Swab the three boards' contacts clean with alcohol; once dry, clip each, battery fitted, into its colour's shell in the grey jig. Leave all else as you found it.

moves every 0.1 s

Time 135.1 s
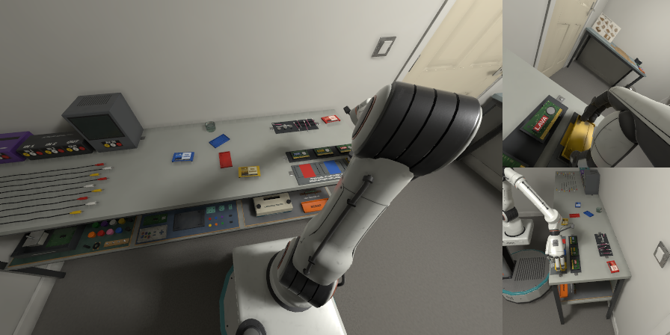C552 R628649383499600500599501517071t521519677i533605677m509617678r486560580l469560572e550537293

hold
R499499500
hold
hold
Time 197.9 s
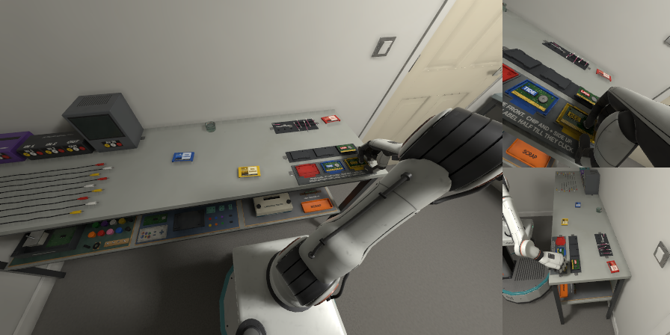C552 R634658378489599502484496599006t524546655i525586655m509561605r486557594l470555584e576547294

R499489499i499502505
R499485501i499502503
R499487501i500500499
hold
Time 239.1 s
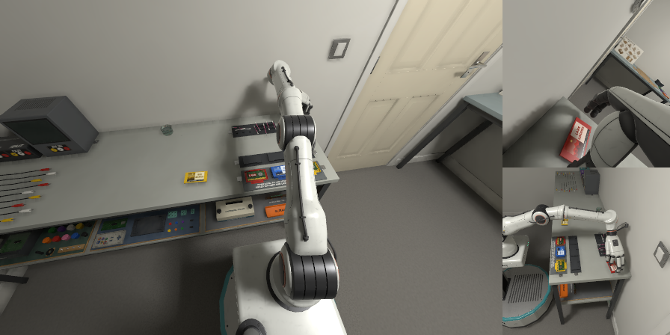C552 R562648463501600500596499528115t521498677i533635678m509634678r486557594l470555585e532582346

R500503500t500505500i500494500m500495500
R501509499t500511500i500488500m500489500
R502512499t500512500i500487500m500488500
R501510499t500512500i500487500m500488500
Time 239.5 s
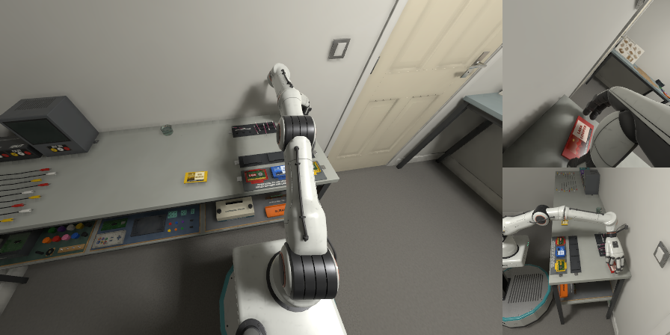C552 R562651464501600500596499528099t521506677i533626678m509626678r486557594l470555585e532583346

R500506499t500511500i500487500m500488500
R500503499t500510500i500489500m500488500
Rt500510500i500495500m500499500
Rt501500500i500501500m500500499
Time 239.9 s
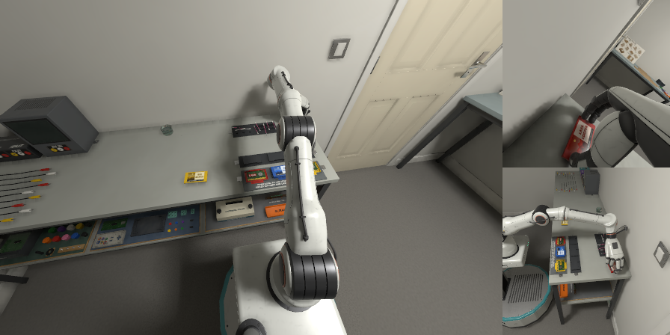C552 R563653464502600500596499528075t521516677i533611678m509615678r486557594l470555585e532583346

Rt501506500i500498500m500497499r500501497l500500498
R500501499500500499500t501511499i500494500m500493499r500500496l501500496
Rt501513499i500493500m500492499r500500496l501501496
Rr500500496l501501496
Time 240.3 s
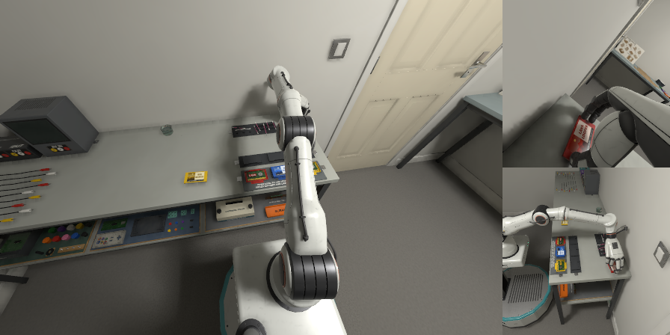C552 R563653464502600500596498528075t521517677i534611678m509615678r486557590l470556581e532583346

Rr500500496l501501496
Ri499494499r500501496
Rr500501496l500501497
R500499499r500501496l500501497
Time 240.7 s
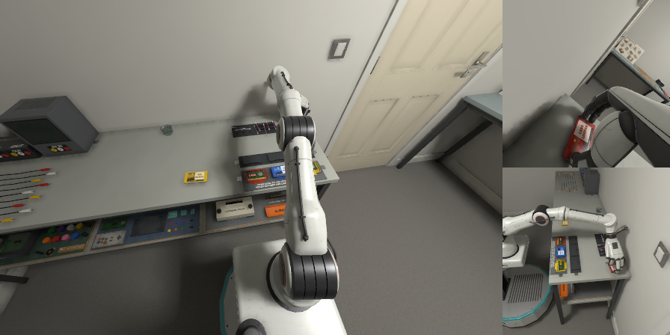C552 R563653464502600500596498528075t521517677i534611678m509615678r486558585l470557577e532583346

R500495499
R499489497r499501497l500501497
R497482493
R493481486500501500500r499502498l500501498
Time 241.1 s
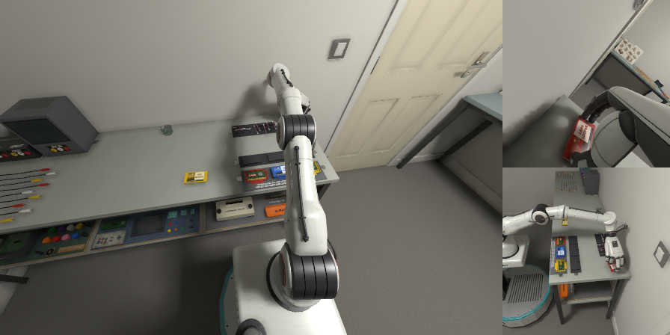C552 R562649463502600500596498528075t521517677i534611678m509615678r486558581l469559573e532580345

R487485476
R482490466500501500500
R477494458500501500500r500502499
R473497451500502501500
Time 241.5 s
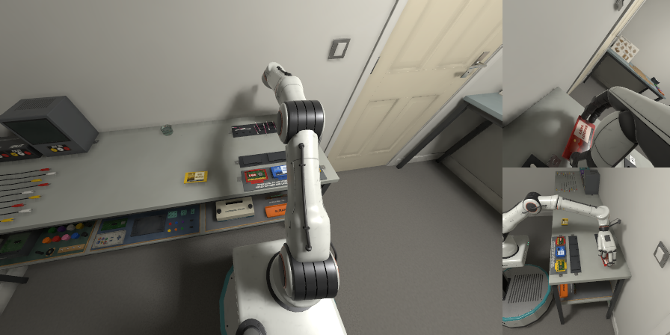C552 R556645452502600501596498527075t521517677i534611678m509615678r486560580l469559572e529563333

R471499448499502501500
R470500445499502500500
R470500444499502500500
R470499444498502501500
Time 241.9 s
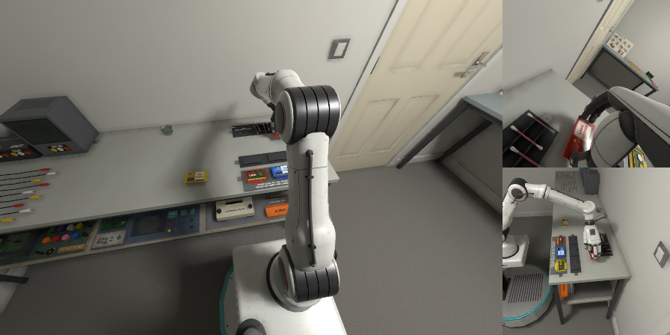C552 R542645427502600502597498524075t521517677i534611678m509615678r486561580l469559572e526547316

R470499445498502501500
R469500445498502501500
R470500447498502501500
R470500446498502501500
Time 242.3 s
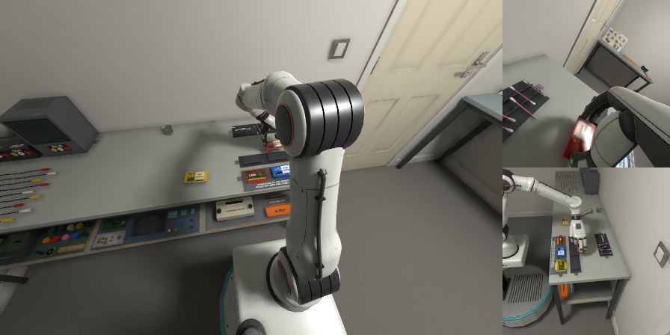C552 R529645404501600503598499521075t521517677i534611678m509615678r486561580l469559572e524538299

R470500444498502501500
R470499445498502501500
R470499446498502501500
R472500450498502501500
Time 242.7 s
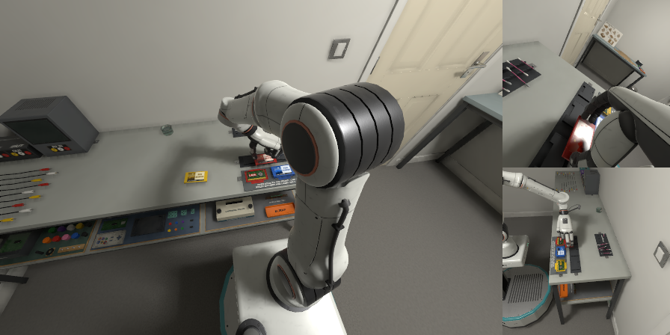C552 R516645380500600503598499519075t521517677i533611678m509615678r486561580l469559572e525533285

R475501456498502501500
R480503466
R488505478498501501500
R494505489
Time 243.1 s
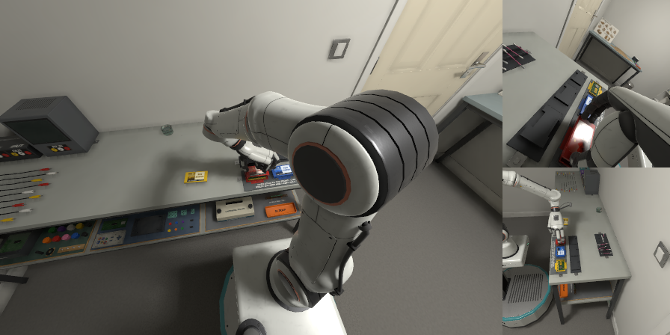C552 R508646365500600503599499517075t521517677i533611678m509615678r486561580l469559572e526532278

hold
hold
hold
hold
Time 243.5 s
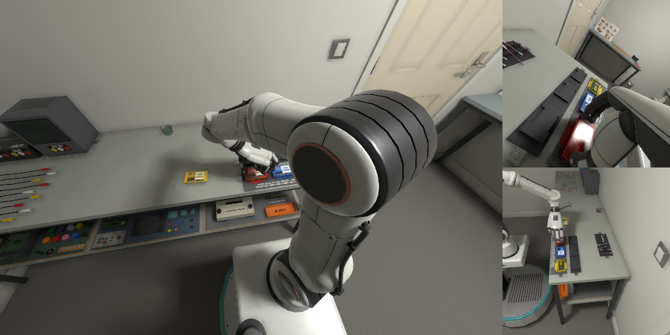C552 R507647364500600501599500517075t521517677i533611678m509615678r486561580l469559572e526532278

R500503501497500498500
R500505502494500496500
R500505502496500496500
R500503501
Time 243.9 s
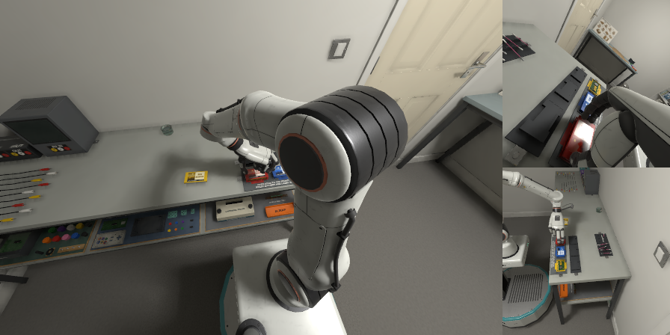C552 R507648364504600496599497516075t521517677i533611678m509615678r486561580l469559572e523533283

R500501499
R499500499500500501500
R500500499500500502500
R501501500500500503500
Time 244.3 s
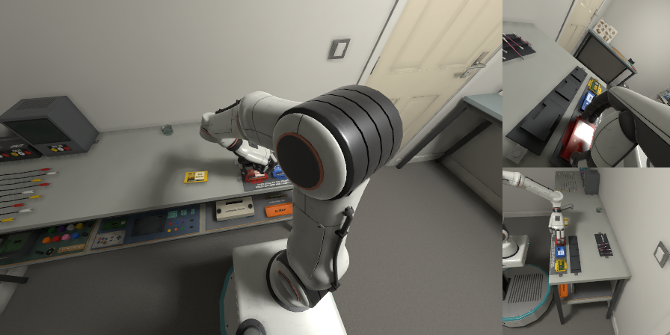C552 R507649364504600496599497516075t521517677i533611678m509615678r486561580l469559572e522533283

R502501501
R501500501
R501500500502500501500
R501501498505500501500
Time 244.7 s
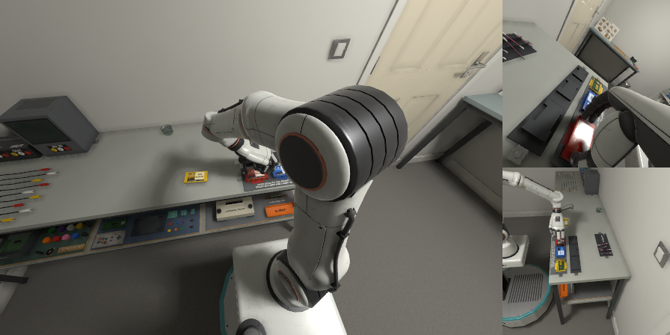C552 R507650365501600497599499516075t520517677i533612678m509615678r486561580l469559572e523533282

hold
R501501498
hold
hold
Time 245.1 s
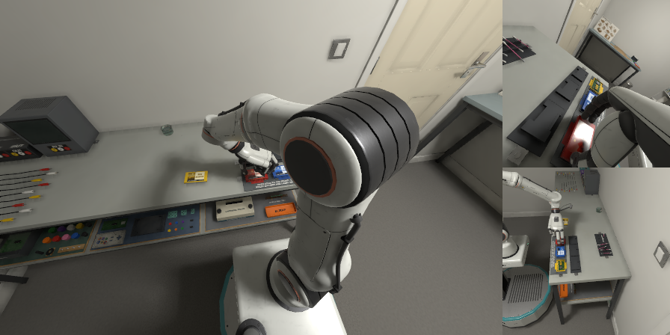C552 R507650364501600500599499516075t520517677i533611678m509615678r486561580l469559572e524533280

R501504500
R501507500
R501511499
R501514499
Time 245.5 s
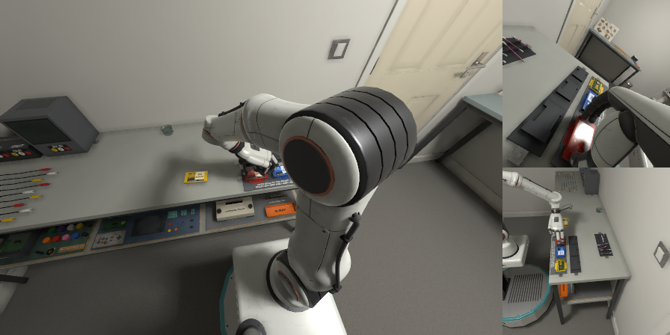C552 R507650365501600501599499516075t520517677i533611678m509615677r486561580l469559572e524533281

R500516499
R500517499
R500518499
R500518499499500501500
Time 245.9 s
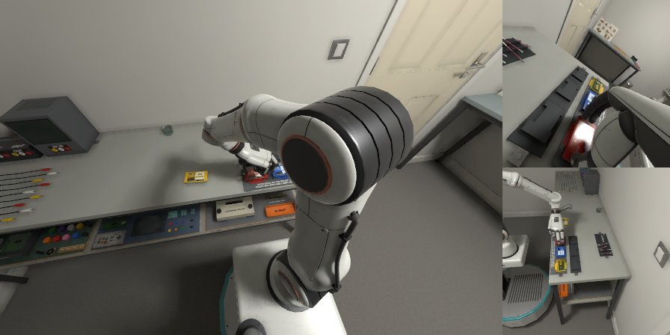C551 R507651366501600501599499516075t519517676i533611677m509615677r486561580l469559572e523533282

R500513498
R500507498
R500504499
R501501499
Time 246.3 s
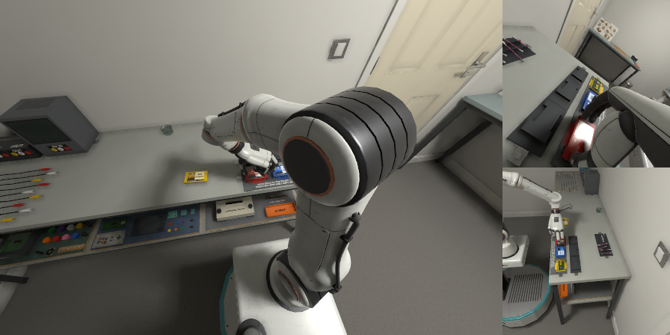C552 R507650365501600501599499516075t520517676i533611678m509616677r486561580l469559572e524533281

R501500499
hold
hold
Rt502511499i500497500m500495499r500500501l500500501
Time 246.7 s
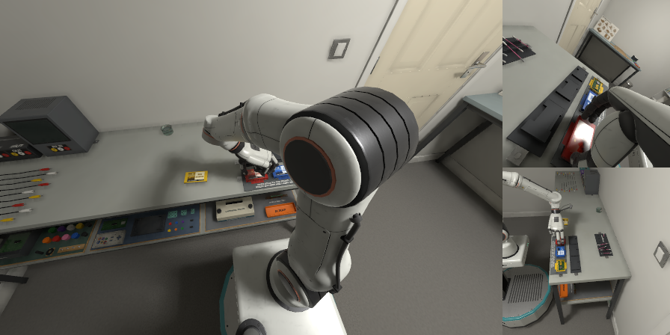C552 R507650365501600500599499516075t520517677i533611678m509615678r486561580l469559572e524533281

R500499499t501499501i500507501m500505500r500498506l501498505
R497493499t501486501i500519501m500516501r500496512l501497510
R491487499t501480500i500522500m500518500r500498507l500499507
R475487499500501500500i500515499m500513500l500499503
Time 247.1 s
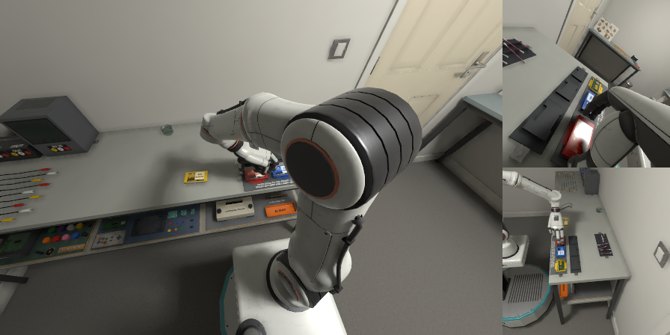C552 R506648364500600500599499516095t521509678i534625679m509626678r486558589l470556580e524532280

R457492499t500493499r500500503l500500502
R444497499500502500500r500500503
R437499498500502500500r500500503l501500502
R433500498499502500500r500499502l501500502
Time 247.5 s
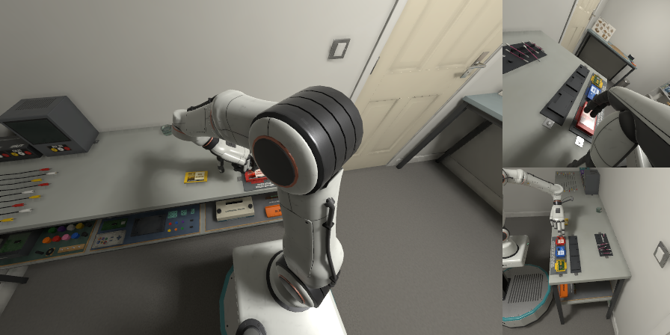C552 R486645364502600501599498513115t521499677i534634678m509634678r486558592l469556583e513536287

R435501498499502501500
R435501498l500499501
R437500497500501501500
R442501498500502501500
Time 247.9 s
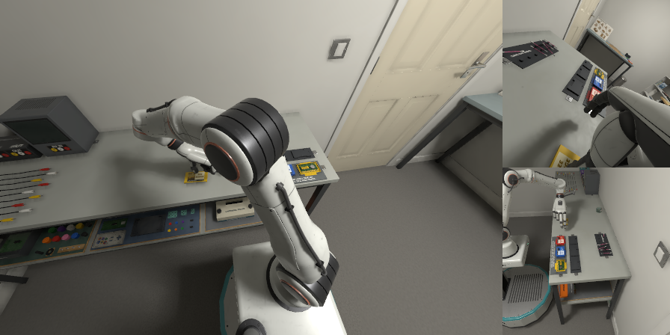C552 R458645363503600501599497511115t521498677i534635678m509634678r486557594l470556584e496545295

R451504498
R468506499
R482507499500500502500
R494505500
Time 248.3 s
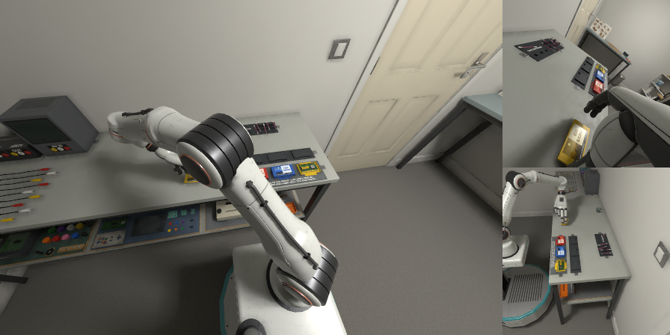C552 R440647362503600500600496509115t521498677i534635678m509634678r486557594l469555584e486553298

hold
hold
hold
hold
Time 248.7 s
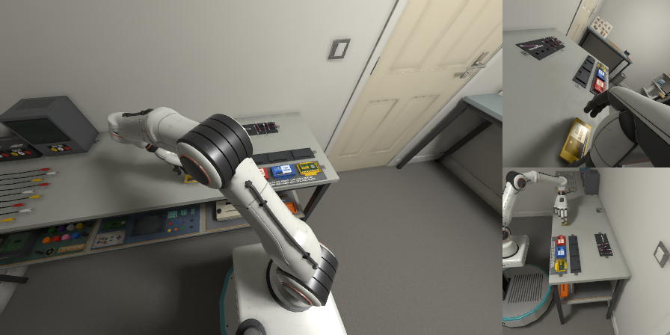C552 R439648362502600501600498509115t521498677i534635678m509634678r486557594l469555584e486553298

hold
hold
hold
R502506500t500506500i500495500m500495500
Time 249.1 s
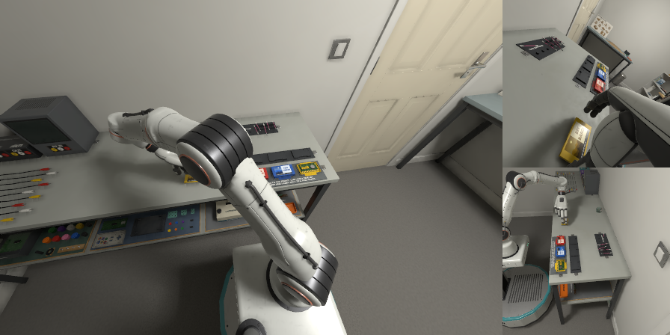C552 R439648362502600501600498509115t521498677i534635678m509634678r486557594l469555584e486553298

R502512500t500511500i500489500m500489500
R501512500t500512500i500488500m500488500
R501507499t500512500i500488500m500488500
R501503499t500511500i500488500m500488500
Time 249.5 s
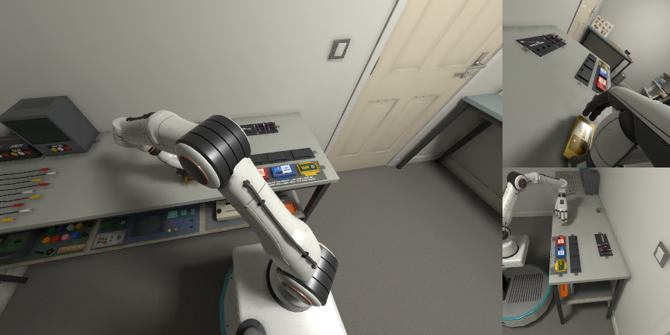C552 R439653363502600500600498509088t521511677i533621678m509621678r486557594l469555584e485554299

Rt500510500i500488500m500488500
Rt500510500i500495500m500499500
Rt500499500m500499499
Rt500504500i500499500m500497499r500501499l501500499
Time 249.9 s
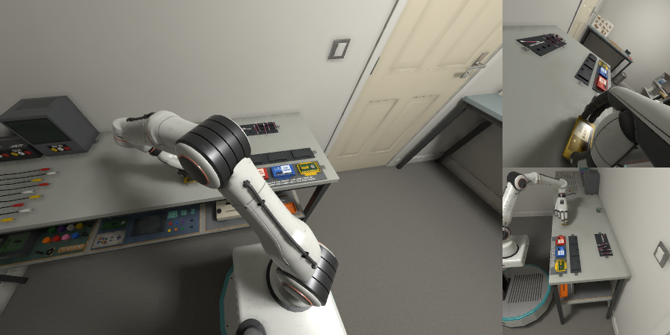C552 R439653363502600501600498509075t521518677i534612678m509616678r486557594l469555584e485554299

Rt501509499i500495499m500493498r500500496l501501496
Rt501514499i499493499m500491499r500500496
Rr500500496l501501496
Rr500500496l501501496
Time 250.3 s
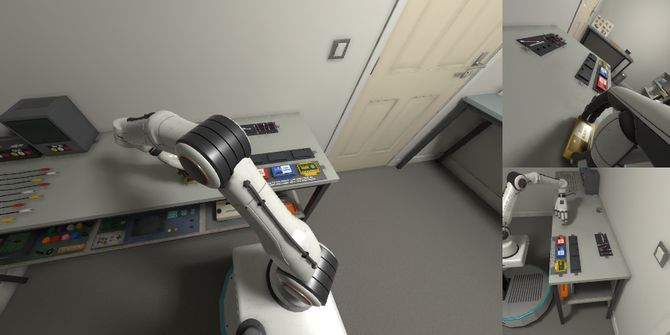C552 R439653363502600501600498509075t521517677i533611678m509615678r486557589l470556580e485554299

Rr500500496
Rr500501496l500501497
R501496499r500501496l500501497
R502492499
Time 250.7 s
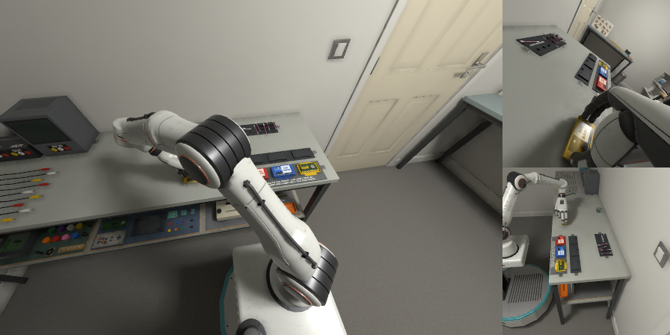C552 R439653362502600500600498509075t521517677i533611678m509615678r486558584l470558576e485554299

R506485500r499501496l500501497
R512481501
R524483502
R536488503500499500500r500502499l500501499
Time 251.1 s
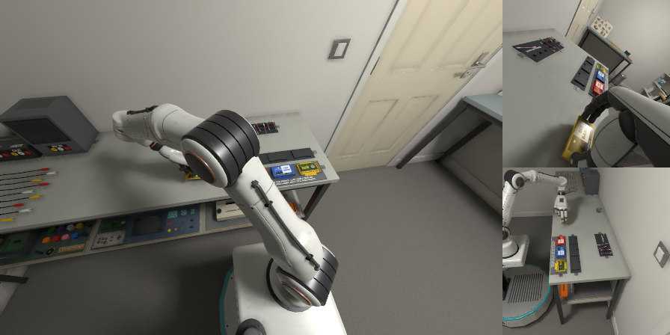C552 R444646363502600501600498509075t521517677i533611678m509615678r486558581l469559573e490550297

R547493503
R553496504500499500500
R559498505r499502499
R562499505500499500500
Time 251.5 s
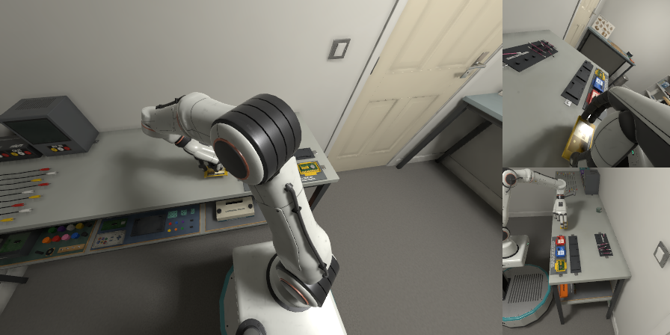C552 R463645365501600500599499511075t521517677i533611678m509615678r486560580l469560572e504540292

R562500505
R563499505
R564499505501499499500
R563499505
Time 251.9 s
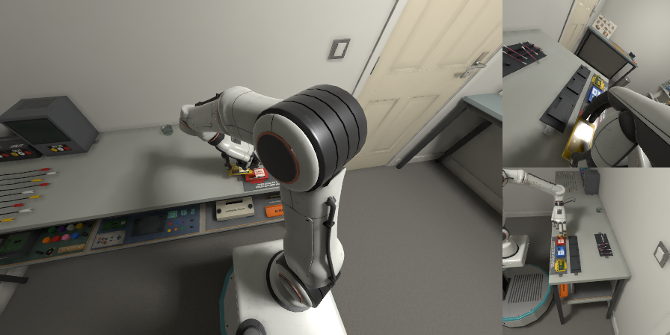C552 R493645368499600500599501513075t521517677i533611678m509615678r485561579l469560572e519534285

R564499506500499498500
R564499506500499498500
R565499506
R564499505501499499500
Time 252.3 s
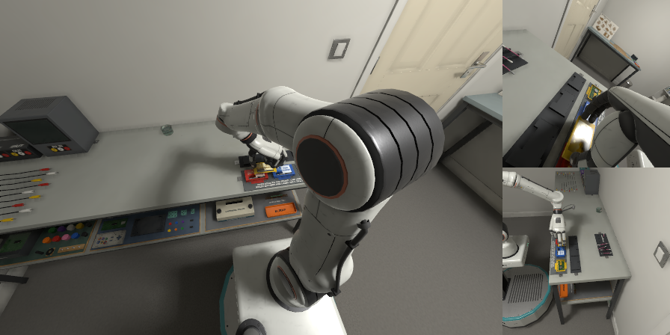C552 R520645370499600500599501514075t521517677i533611678m509615678r485561579l469560572e528532278

R563499506
R564499506501499498500
R563499506501499498500
R561499505
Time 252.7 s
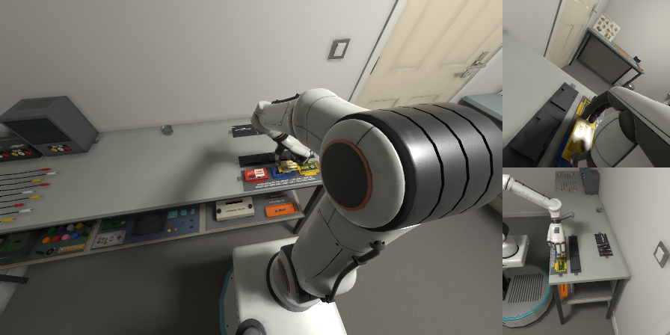C552 R547645373498600500599502516075t521517677i533611678m509615678r485561579l469560572e533531273

R555500505
R547501505501499498500
R532504503
R518505502
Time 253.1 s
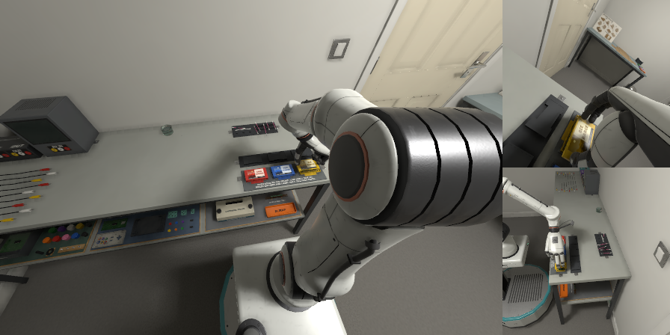C552 R566646374498600500598502518075t521517677i533611678m509615678r485561579l469560572e534531273

R508503501
hold
hold
hold
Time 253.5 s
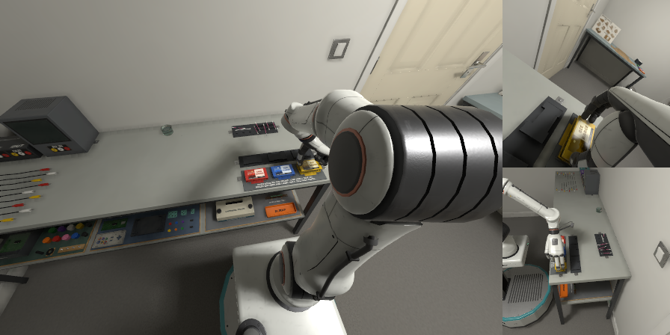C552 R568647375499600501598501517075t521517677i533611678m509615678r485561579l469560572e534531274

R500500500
hold
R499500500
R499500500
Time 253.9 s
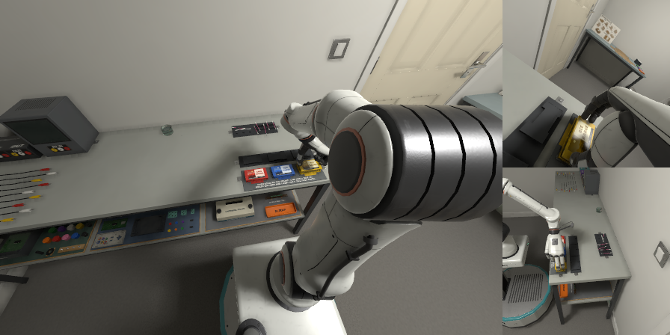C552 R568647375500600501598500517075t521517677i533611678m509615678r485561579l469560572e534531274

hold
hold
R500503501497501497500
R500505502495501495500
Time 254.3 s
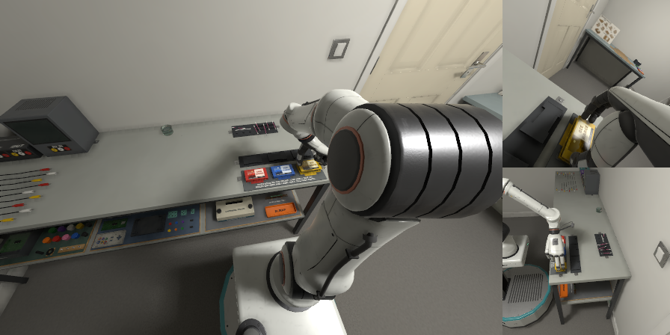C552 R568648375501600499599499517075t521517677i533611678m509615678r485561579l469560572e534531276

R500505502496500496500
R500504500
R499502499
hold
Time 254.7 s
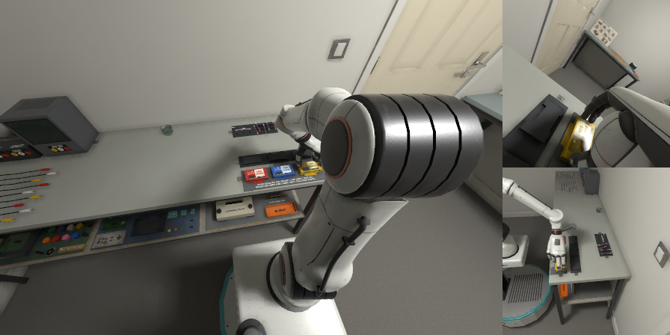C552 R568649375505600495598496517075t521517677i533611678m509615678r485561579l469560572e534532280

R500500499500500502500
R501501500499500503500
hold
R500500501500500501500
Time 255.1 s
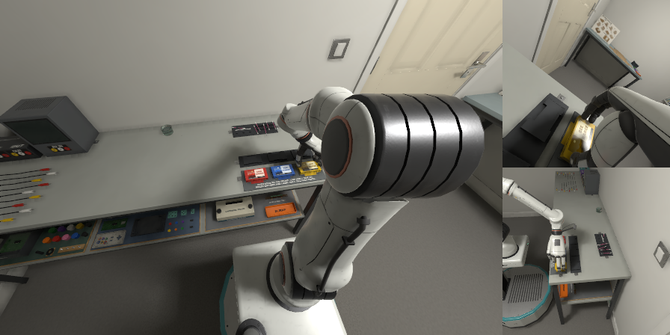C552 R568650375502600495599498517075t520517677i533611678m509615678r485561579l469560572e534532280

R500501500503500501500
R501502498505500501500
R501501497504500501500
hold
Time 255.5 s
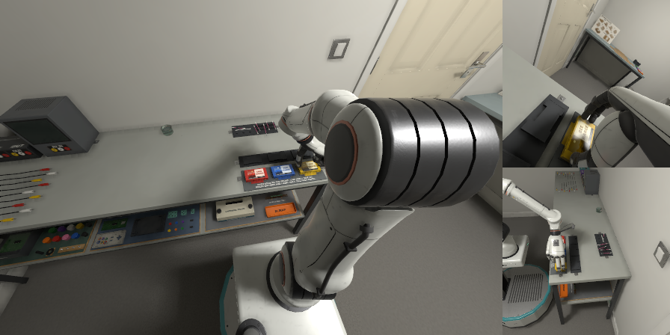C552 R568650375501600500599499517075t520517677i533611678m509615678r485561579l469560572e534531277

hold
R500505500
R500508500
R500511499
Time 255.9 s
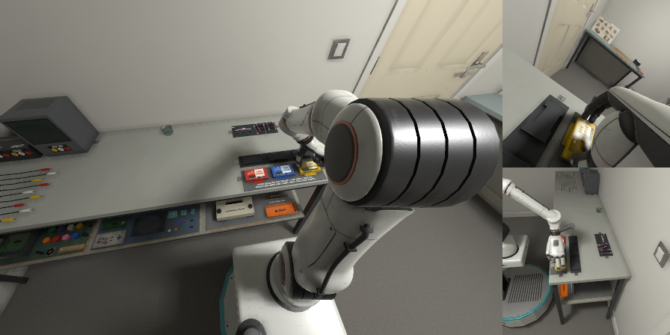C552 R568650376501600500599499517075t520517677i533611678m509615678r485561579l469560572e534532278

R500514499
R500517499
R500518499
R500518498
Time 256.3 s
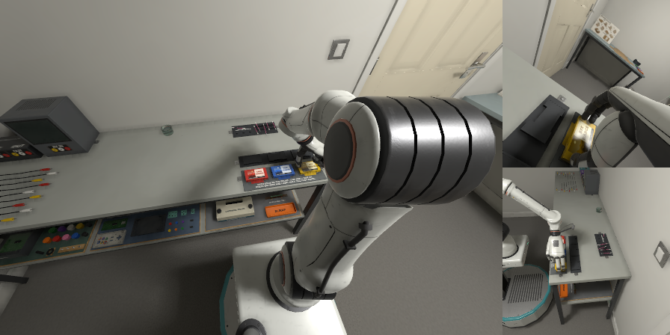C551 R568651376501600500599499517075t519516677i533610677m509614677r485561579l469560572e534532279

hold
R499513498
R499507498
R499504498
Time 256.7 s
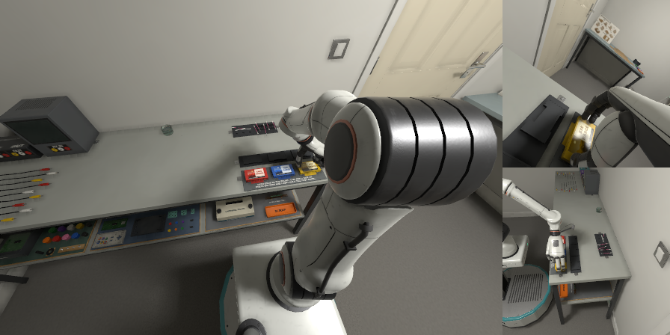C552 R568651376501600500599499517075t520516677i533610677m509614677r485561579l469560572e534532278

R500501499
R500501499
hold
hold
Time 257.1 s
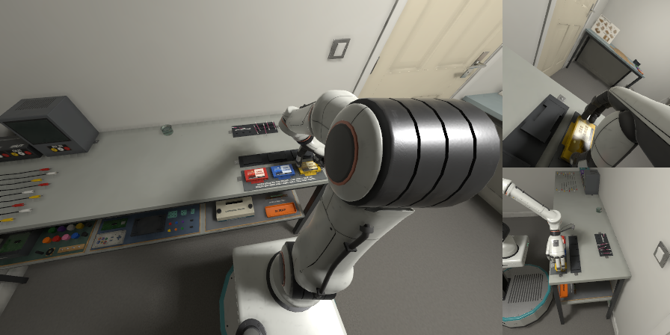C552 R568650375501600500599499517075t520516677i533611678m509615678r485561579l469560572e534531277

R500500499t502511500i500499501m499496500r500500501l501499501
R500499499t501493502i500514503m500511501r500499502l501498505
R500493499t501474500i500529501m500528500r500498507l501497509
R501486499t501473500i500532499m500533500r500498508l501497510
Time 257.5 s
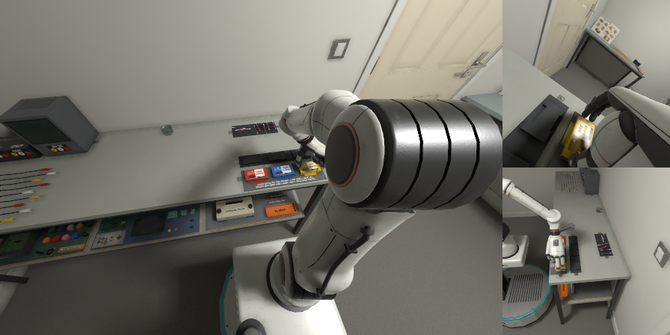C552 R568649375501600500599499517097t521508679i533626681m509627679r486560583l469557577e534531276

R501472497t500476497m500522499
R501461494i500510497r500500503
R501457491r500500503l501500502
R502462489r500500503
